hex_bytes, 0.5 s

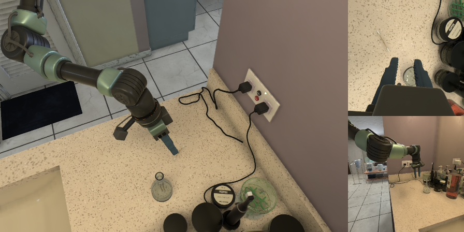R -15 619 307, 34 94 -10, 40 -24 -89, 26. Camera 762, -1 83 55, 100 1 0

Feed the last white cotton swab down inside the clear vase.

8D66EB90F8AD49351BAD1
